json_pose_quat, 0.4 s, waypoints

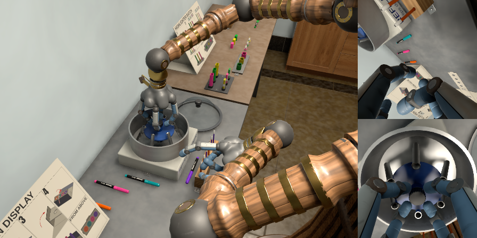R 651 -287 973, 0 0 -100, -100 -2 0, 39, tips 0 -30 179, 29 0 179, 0 29 179, -29 0 179. L 453 -40 999, 70 -3 -71, -71 2 -70, 47, tips 0 -31 133, 17 0 179, 0 -97 179, -17 0 179. Base. Camera 454 676 1829, 9 -75 -65, -99 -14 2
{"right": {"position": [0.651, -0.287, 0.973], "rotation": [0.000, -0.713, 0.702, -0.003], "gripper": 0.039, "thumb": [0.000, -0.030, 0.179], "index": [0.029, 0.000, 0.179], "middle": [0.000, 0.029, 0.179], "ring": [-0.029, 0.000, 0.179]}, "left": {"position": [0.453, -0.040, 0.999], "rotation": [0.263, -0.643, 0.665, -0.274], "gripper": 0.047, "thumb": [0.000, -0.031, 0.133], "index": [0.017, 0.000, 0.179], "middle": [0.000, -0.097, 0.179], "ring": [-0.017, 0.000, 0.179]}, "base": [0.000, 0.000, 0.000]}

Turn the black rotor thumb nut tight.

{"right": {"position": [0.651, -0.287, 0.974], "rotation": [0.001, -0.711, 0.703, -0.003], "gripper": 0.033, "thumb": [0.000, -0.026, 0.179], "index": [0.025, 0.000, 0.178], "middle": [0.000, 0.025, 0.179], "ring": [-0.025, 0.000, 0.179]}, "left": {"position": [0.453, -0.040, 1.000], "index": [0.018, 0.000, 0.179], "ring": [-0.018, 0.000, 0.179]}}
